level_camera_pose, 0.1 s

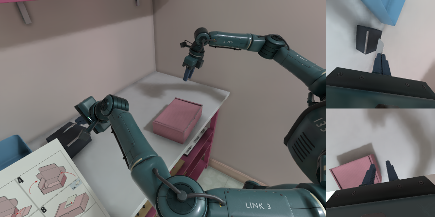R 114 399 822, -22 96 15, 59 1 81, 30. L -301 394 483, -77 52 37, -48 -85 21, 0. Base. Camera 1359, -1 58 81, 100 2 0
R528600455478596515559501581030 L425598371423552537452415521000 B500500500

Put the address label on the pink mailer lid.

hold
